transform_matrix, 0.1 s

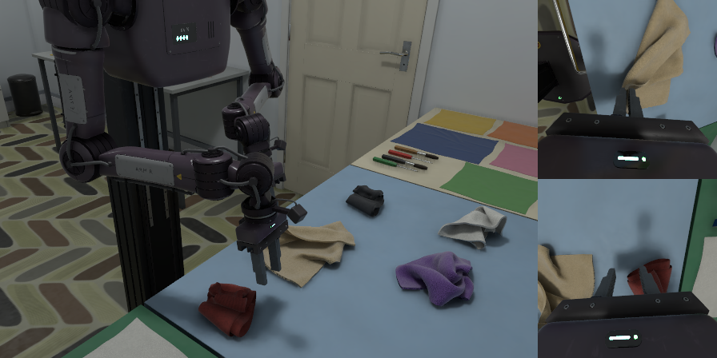R 438 -126 872, 17 0 -98, 8 -100 2, 42. L 294 74 869, 31 -1 -95, 94 -14 30, 4. Base. Camera 852 -688 1425, -53 72 -45, 80 60 2
right matrix: 0.981 0.084 0.173 0.438 0.086 -0.996 -0.001 -0.126 0.172 0.015 -0.985 0.872; gripper: 0.042
left matrix: 0.138 0.942 0.307 0.294 0.990 -0.143 -0.006 0.074 0.038 0.304 -0.952 0.869; gripper: 0.004
base: 0.000 0.000 0.000

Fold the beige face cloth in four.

right matrix: 0.981 0.084 0.173 0.438 0.086 -0.996 0.000 -0.126 0.172 0.015 -0.985 0.872
left matrix: 0.091 0.947 0.308 0.283 0.996 -0.094 -0.003 0.075 0.026 0.307 -0.951 0.860; gripper: 0.000
